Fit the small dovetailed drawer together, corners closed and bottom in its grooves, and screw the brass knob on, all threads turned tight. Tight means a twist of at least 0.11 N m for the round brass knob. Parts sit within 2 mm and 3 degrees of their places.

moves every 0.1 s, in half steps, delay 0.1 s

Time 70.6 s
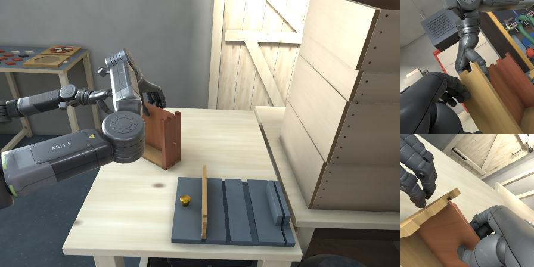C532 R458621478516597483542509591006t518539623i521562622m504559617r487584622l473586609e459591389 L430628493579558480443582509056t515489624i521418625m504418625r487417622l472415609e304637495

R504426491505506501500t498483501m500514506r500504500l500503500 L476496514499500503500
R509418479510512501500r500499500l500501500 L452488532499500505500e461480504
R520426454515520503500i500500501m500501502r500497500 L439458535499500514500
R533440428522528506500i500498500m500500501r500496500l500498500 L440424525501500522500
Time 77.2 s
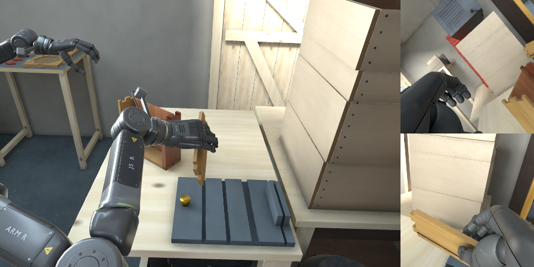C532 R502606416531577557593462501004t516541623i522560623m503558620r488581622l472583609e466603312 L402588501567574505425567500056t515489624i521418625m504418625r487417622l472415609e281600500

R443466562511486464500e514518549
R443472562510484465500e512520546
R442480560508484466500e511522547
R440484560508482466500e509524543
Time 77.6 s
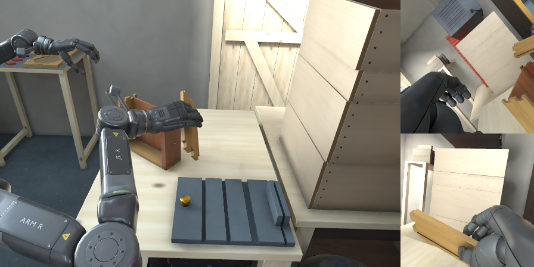C532 R492598429543562565580440505004t516541623i522560623m503558620r488581622l472583609e469606322 L402588501567574505425567500056t515489624i521418625m504418625r487417622l472415609e281600500

R440490557508480466500e505526541
R442492556508478466500e503526537
R441496554506478467500e503524533
R443500553505476468500
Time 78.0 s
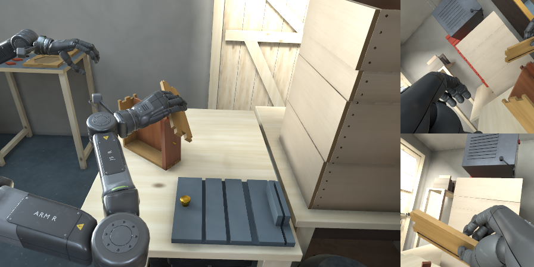C532 R480595441547548574562422511004t516541623i522560623m503558620r488581622l472583609e470611330 L401588501567574505425567500056t515489624i521418625m504418625r487417622l472415609e281600500

R444502551506476469500
R447504549506474469500
R448504546506472469500e497518520
R451504544505472472500e497514515
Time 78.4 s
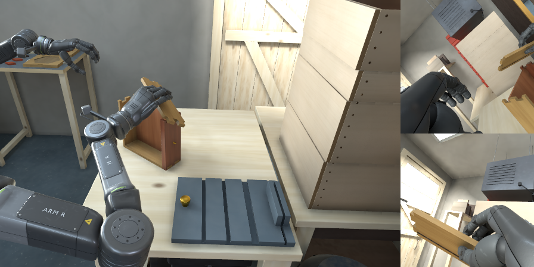C532 R469596452543536583541411517004t516541623i522560623m503558620r488581622l472583609e470616337 L401588501567574505425567500056t515489624i521418625m504418625r487417622l472415609e281600500

R454504540505472472500e497512515
R459500537506470474500e497512511
R465498531504470475500e498510508
R480496518503480485500e499506505
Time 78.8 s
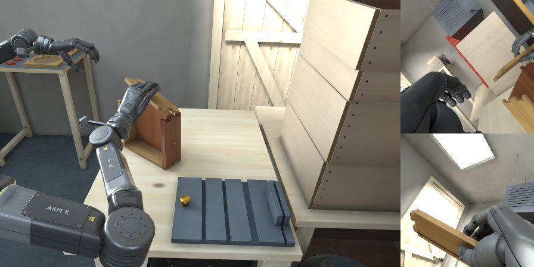C532 R459596461532525591519404520004t516541623i522560623m503558620r488581622l472583609e469618340 L401588501567574505425567500056t515489624i521418625m504418625r487417622l472415609e281600500

Re499502503
R499498498
hold
hold
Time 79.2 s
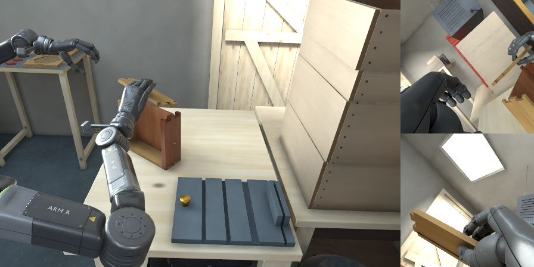C532 R456596464525522594511403520004t516541623i522560623m503558620r488581622l472583609e469619340 L401588501567574505425567500056t515489624i521418625m504418625r487417622l472415609e281600500

hold
hold
R500498496
R500496496502500499500
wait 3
R502514499498496492500
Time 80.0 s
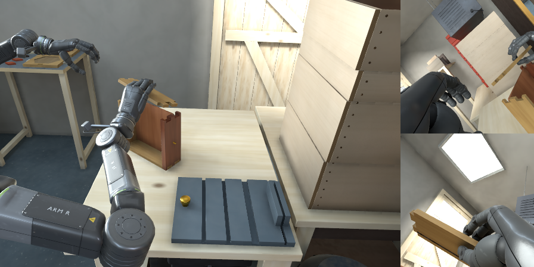C532 R456596464525522594511403520004t516541623i522560623m503558620r488581622l472583609e469619340 L401588501567574505425567500056t515489624i521418625m504418625r487417622l472415609e281600500

R503532501495492487500
R504544500495490482500
R503540501495490482500e495512487
R502526499496494489500
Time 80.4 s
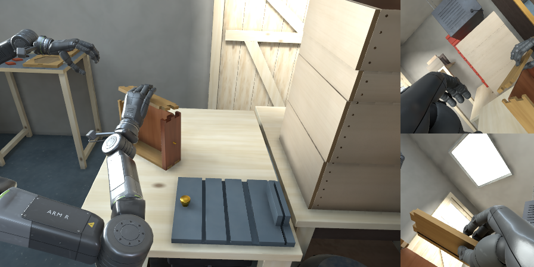C532 R457602464522522595500403523004t517541623i522560623m503558620r488581622l472583609e468622338 L401588501567574505425567500056t515489624i521418625m504418625r487417622l472415609e281600500

hold
hold
hold
R501502497
R501504497
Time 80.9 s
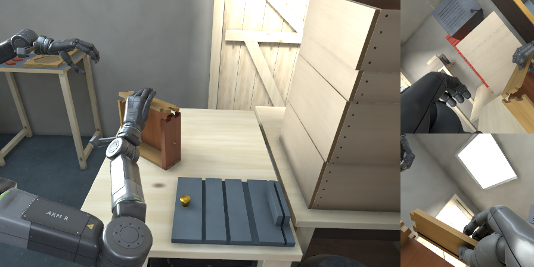C532 R457605465521523595497403525004t517541623i522560623m503558620r488581622l472583609e468622337 L401588501567574505425567500056t515489624i521418625m504418625r487417622l472415609e281600500

R499506498500498500500
R499504498
R497502502
R493500504
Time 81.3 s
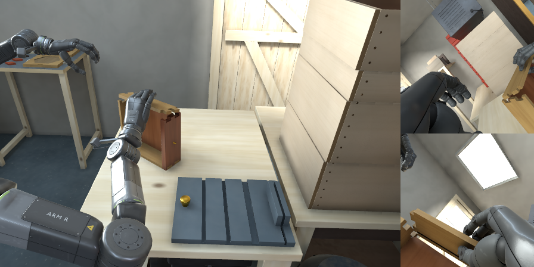C532 R457606465521523595497403525004t517541623i522560623m503558620r488581622l472583609e468623337 L402588501567574505425567500056t515489624i521418625m504418625r487417622l472415609e281600500

R492504502504500502500
R497508499505500504500
R503506498503500505500
R506500499
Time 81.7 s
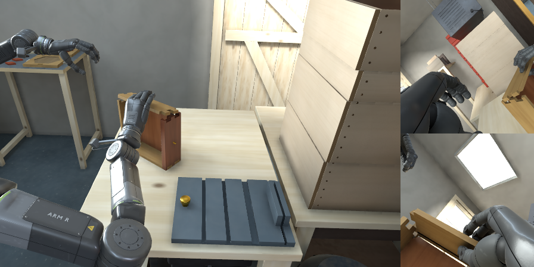C532 R456608465520522595498403523004t517541623i522560623m503558620r488581622l472583609e467625338 L401588501567574505425567500056t515489624i521418625m504418625r487417622l472415609e281600500

R504498500
R503498501502500499500
R502502499509502495500
R501508497513502490500
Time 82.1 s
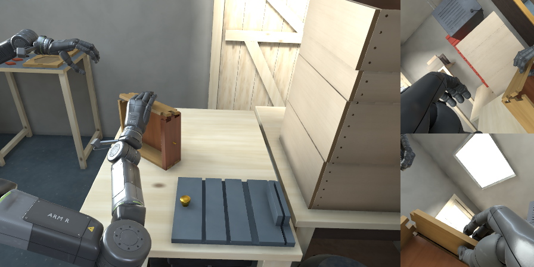C532 R457608466520522596499403523004t517541623i522560623m503558620r488581622l472583609e467626339 L401588501567574505425567500056t515489624i521418625m504418625r487417622l472415609e281600500

R500512496515500489500
R498510497513500490500
R498508497511500491500
R498506497511500491500
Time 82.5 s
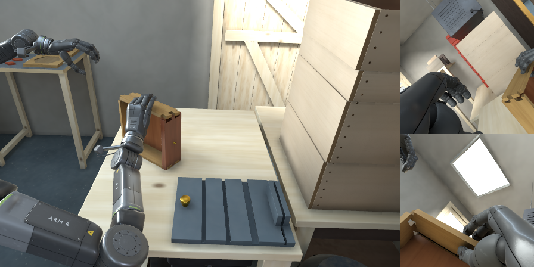C532 R457610466522512597493401514004t517541623i522560623m503558620r488581622l472583609e465630339 L401588501567574505425567500056t515489624i521418625m504418625r487417622l472415609e281600500

R498506497509500492500
R498508497509500492500
R498506497508500493500
R499506498
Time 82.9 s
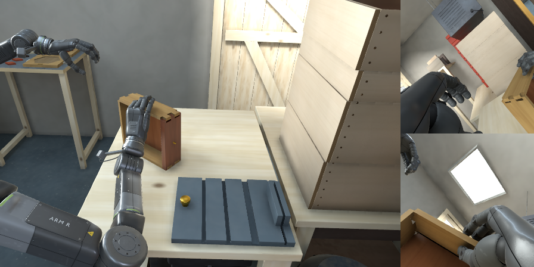C532 R456611465522504597487401507004t517541623i522560623m503558620r488581622l472583609e464632340 L401588501567574505425567500056t515489624i521418625m504418625r487417622l472415609e281600500

R499504498503500498500
R499504498
hold
hold
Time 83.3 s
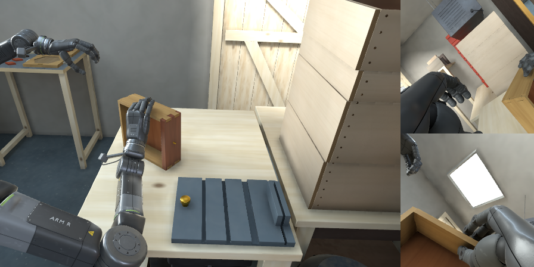C532 R456613465522501597485401505004t517541623i522560623m503558620r488581622l472583609e463633341 L401588501567574505425567500056t515489624i521418625m504418625r487417622l472415609e281600500

R500498496t503523490i499490496m501492496
Rt501508497i500496499m500497499
R499498494t500499500i500501500m500501500
Rt500499500i500501500m500501500r500502500l500502500
R497500495t500499500i500502500m500502500r500503500l500503500
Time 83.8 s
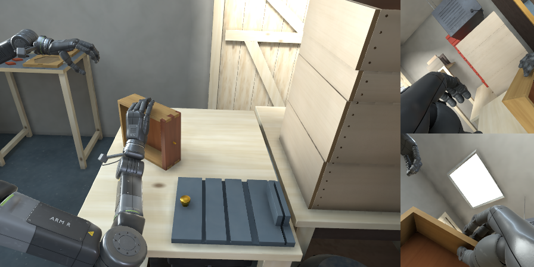C532 R456613465522501597485401505007t517539624i522562623m502559620r487581622l472583609e463633341 L401588501567574505425567500056t515489624i521418625m504418625r487417622l472415609e281600500

R495498491t500498500i500502500m500502500r500503500l500503500
R484498477t500492500i500506501m500507501r500506500l500505500
R474498462t499482500i500515501m500515503r500509500l501506499
R466498453t499481501i499516502m501517504r500510500l501506498
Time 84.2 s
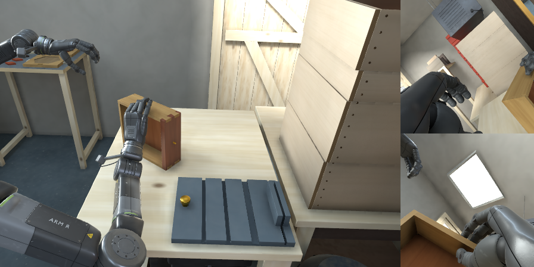C532 R454613463522501597485401505017t516534624i522567624m502564621r487587622l472589609e463633339 L402588501567574505425567500056t515489624i521418625m504418625r487417622l472415609e281600500

R467498454t499486500i499511501r500506500l500505498
R478498469t499493500i499503501m501504502r500501500l499503499
R490498487t500497500i500499500r500497500l499502499
Rt500498500i500498500r500496500l500499500
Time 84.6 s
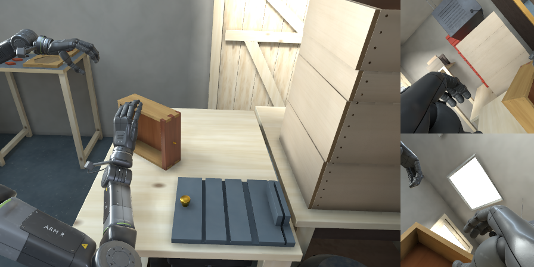C532 R449613455522501597485401505047t515517624i521580625m503578625r487594622l472593608e462634332 L401588501567574505426567500056t515489624i521418625m504418625r487417622l472415609e281600500

Rr500496500l500498501
Rr500496500l500499500
Rr500495500l499499500
Rl499502499
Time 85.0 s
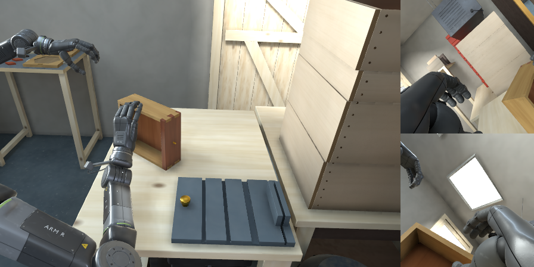C532 R449613455522501597485401505048t515515624i521578625m504578625r487589622l473589609e462634332 L401588501567574505425567500056t515489624i521418625m504418625r487417622l472415609e281600500

Rt500497501i500504501m500502500r500496499l499501500
Rt500489502i501511502m501509501r500483495l501493501
Rt500480500i502520500m502519501r501462478l504468497
Rt500477498i502520499m502524500r502460459l507450474
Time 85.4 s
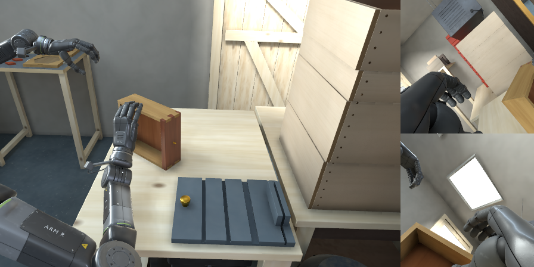C532 R449613455522501597485401505062t515508626i522586627m504584626r487575619l473584610e462634332 L401588501567574505425567500056t515489624i521418625m504418625r487417622l472415609e281600500

Rt500483497m502519499r503474456l505460455
Ri501508498r502491471l503482459
Rl500499477
Rl500501494
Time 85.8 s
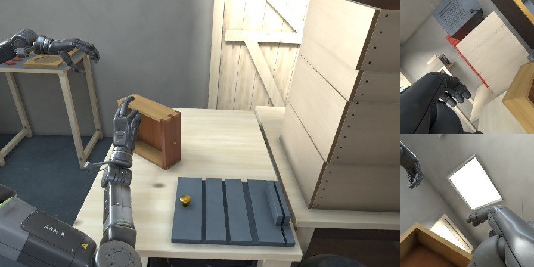C532 R449613455522501597485401505096t515488623i523604625m506606626r490540572l479537566e462634332 L401588501567574505425567500056t515489624i521418625m504418625r487417622l472415609e281600500

Rr500500495l500501496
hold
hold
hold
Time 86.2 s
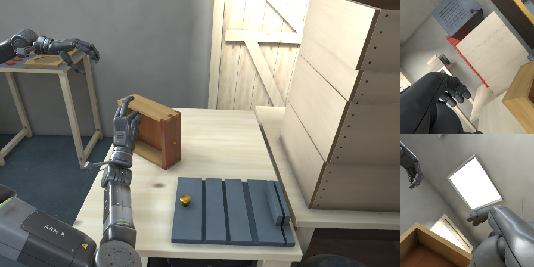C532 R449613455522501597485401505096t515488623i524606624m506606625r490540566l478539560e462634332 L401588501567574505425567500056t515489624i521418625m504418625r487417622l472415609e281600500

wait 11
R530490472490504510500t500509502i500492502m500496500
R558480444479510519500t500514501i500487501m500491500e509448426
R572470429472514523500t500515501i500486501m500488500e508428413
R565468436472514523500t500511500i500490500m500488500e505424424
